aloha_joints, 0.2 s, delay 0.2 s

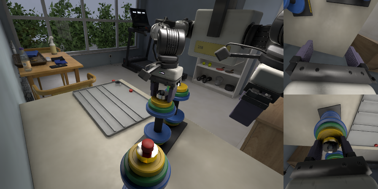R joints 91 -14 -93 37 94 -89 -144, 626 117 244, 0 0 -100, 25 -97 0, 54. L joints 100 50 -97 78 105 -86 -54, 606 348 308, 2 -17 -99, -99 -14 0, 94. Torso joints 381. Base. Camera 977 397 479, -59 -65 -48, -76 65 6
[1.754, 0.873, -1.700, 1.363, 1.826, -1.508, -0.945, 1.00, 1.587, -0.241, -1.629, 0.644, 1.632, -1.548, -2.515, 0.58, 0.381, 0.000, 0.000, 0.000]

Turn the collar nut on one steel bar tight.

[1.752, 0.874, -1.698, 1.363, 1.825, -1.509, -0.945, 1.00, 1.588, -0.242, -1.628, 0.644, 1.632, -1.549, -2.786, 0.08, 0.381, 0.000, 0.000, 0.000]
